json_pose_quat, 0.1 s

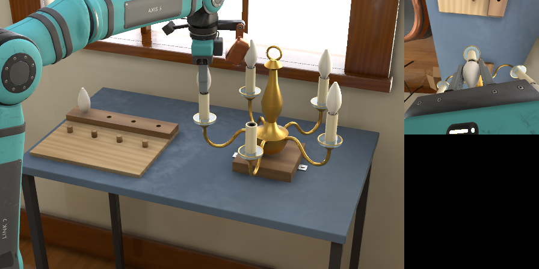R 695 -237 221, 0 0 -100, 97 25 0, 34. Base. Camera -699 -711 912, 82 28 -49, 32 -95 -1
{"arm": {"position": [0.695, -0.237, 0.221], "rotation": [0.001, 0.613, 0.790, 0.000], "gripper": 0.034}, "base": [0.000, 0.000, 0.000]}

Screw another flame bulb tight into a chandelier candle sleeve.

{"arm": {"position": [0.694, -0.237, 0.221], "rotation": [0.000, 0.839, 0.544, -0.001], "gripper": 0.030}}
